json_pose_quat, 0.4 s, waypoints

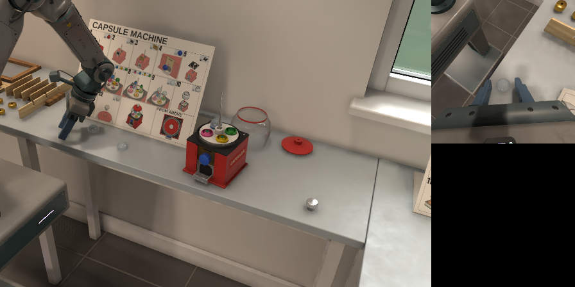R 8 402 21, -39 -31 -87, -63 78 0, 48. Base. Camera 780 -419 718, -29 78 -56, 92 39 7
{"arm": {"position": [0.008, 0.402, 0.021], "rotation": [0.246, 0.322, -0.910, 0.085], "gripper": 0.048}, "base": [0.000, 0.000, 0.000]}

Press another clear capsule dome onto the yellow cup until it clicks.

{"arm": {"position": [0.008, 0.402, 0.017], "rotation": [0.245, 0.322, -0.911, 0.084]}}
